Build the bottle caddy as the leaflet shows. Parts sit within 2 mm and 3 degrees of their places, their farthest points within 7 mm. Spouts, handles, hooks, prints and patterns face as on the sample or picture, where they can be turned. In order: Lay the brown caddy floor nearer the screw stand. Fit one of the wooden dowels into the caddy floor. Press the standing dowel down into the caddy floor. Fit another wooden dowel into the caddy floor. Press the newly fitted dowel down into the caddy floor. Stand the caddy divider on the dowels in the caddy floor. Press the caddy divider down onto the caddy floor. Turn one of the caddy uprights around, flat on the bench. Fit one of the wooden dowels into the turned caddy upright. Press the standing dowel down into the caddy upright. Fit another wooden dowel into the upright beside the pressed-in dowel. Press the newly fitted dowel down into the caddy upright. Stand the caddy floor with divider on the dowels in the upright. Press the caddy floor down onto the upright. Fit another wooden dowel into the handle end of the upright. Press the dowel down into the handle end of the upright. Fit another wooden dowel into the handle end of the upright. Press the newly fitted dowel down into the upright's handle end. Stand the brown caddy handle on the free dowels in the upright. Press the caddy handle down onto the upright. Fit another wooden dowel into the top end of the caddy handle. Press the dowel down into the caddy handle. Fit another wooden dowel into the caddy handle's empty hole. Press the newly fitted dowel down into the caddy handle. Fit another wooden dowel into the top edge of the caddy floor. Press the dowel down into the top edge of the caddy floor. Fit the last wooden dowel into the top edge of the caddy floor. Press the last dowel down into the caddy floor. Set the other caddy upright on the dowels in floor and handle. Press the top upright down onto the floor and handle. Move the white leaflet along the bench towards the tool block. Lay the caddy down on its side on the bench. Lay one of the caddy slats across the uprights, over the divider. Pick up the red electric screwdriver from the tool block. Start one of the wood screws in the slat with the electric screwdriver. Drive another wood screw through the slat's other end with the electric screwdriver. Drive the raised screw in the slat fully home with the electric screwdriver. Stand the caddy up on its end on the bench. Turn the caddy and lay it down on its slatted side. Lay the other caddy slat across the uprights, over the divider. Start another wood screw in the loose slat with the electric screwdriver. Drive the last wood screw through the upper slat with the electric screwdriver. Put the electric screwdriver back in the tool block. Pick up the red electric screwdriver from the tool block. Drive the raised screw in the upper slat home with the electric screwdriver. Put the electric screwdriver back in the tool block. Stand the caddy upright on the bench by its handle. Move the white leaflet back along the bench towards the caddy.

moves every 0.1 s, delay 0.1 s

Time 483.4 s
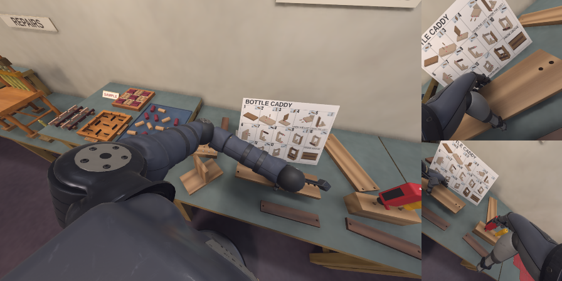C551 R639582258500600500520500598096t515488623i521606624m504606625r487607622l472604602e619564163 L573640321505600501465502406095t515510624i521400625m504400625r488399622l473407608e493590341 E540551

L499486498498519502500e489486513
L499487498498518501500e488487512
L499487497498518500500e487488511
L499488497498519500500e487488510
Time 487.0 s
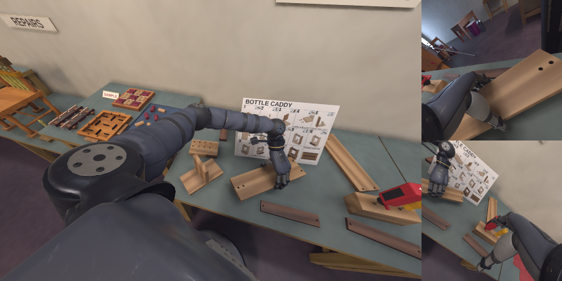C551 R639582258500600500520500598096t515488623i521606624m504606625r487607622l472604602e619564163 L567647322493599493470505595095t515510624i521400625m504400625r488399622l473407608e491582346 E540551

L499518501499506499500
L499514500500503499500
L500511499
L500508500
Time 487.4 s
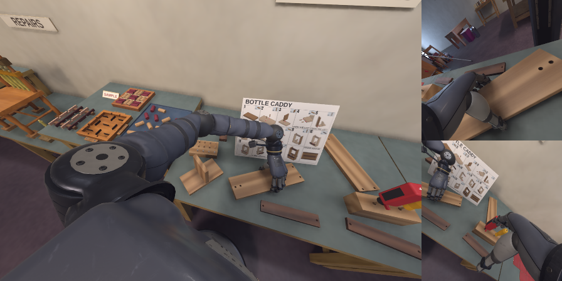C551 R639582258500600500520500598096t515488623i521606624m504606625r487607622l472604602e619564163 L567654322493599492475506597095t515510624i521400625m504400625r488399622l473407608e493586343 E540551

L499506500
L499503500
hold
L500499500
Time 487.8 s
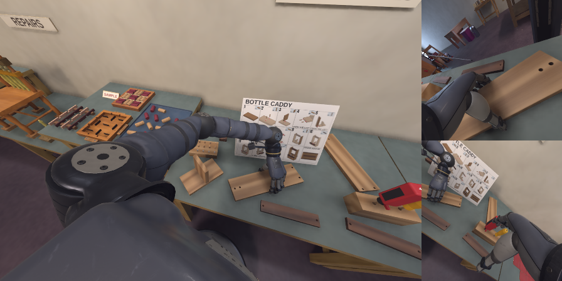C551 R639581258500600500520500598096t515488623i521606624m504606625r487607622l472604602e619564163 L567656322494600493475505597095t515510624i521400625m504400625r488399622l473407608e494587342 E540551

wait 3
L500500500t500479504i500513502m500507500r500502500
Lt500501500i500501500m500501500r500500501
L499500500t500501499i500499500m500499500r500498500l500499499
Lt500503498i500497500m500497500r500497500l500497499
Lt500503498i500499501m500496500r500496500l500496498
Lt500507496i500492498m500491498r500492497l500493497
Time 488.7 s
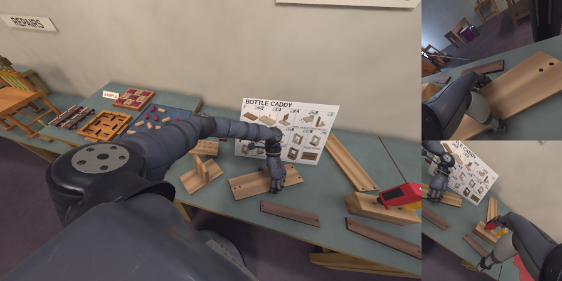C551 R639582258500600500520500598096t515488623i521606624m504606625r487607622l472604602e619564163 L567657322493600493475505597096t516514622i521397625m504397625r487397622l473405607e494587342 E540551

Lt500505497i500492496m500492497r500493497l500489494
Lt500501500l499485491
Ll499490494
Li500497498r500499500l499496497
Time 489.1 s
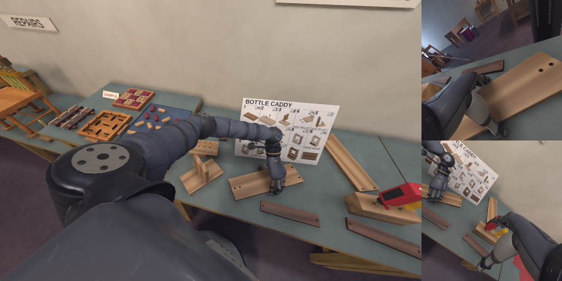C551 R639582258500600500520500598096t515488623i521606624m504606625r487607622l472604602e619564163 L567657322493600493475506597096t516519620i521392623m504389623r487389619l472393601e494587342 E540551

Li500497498r500499500
Li500497498
hold
hold
L500497500
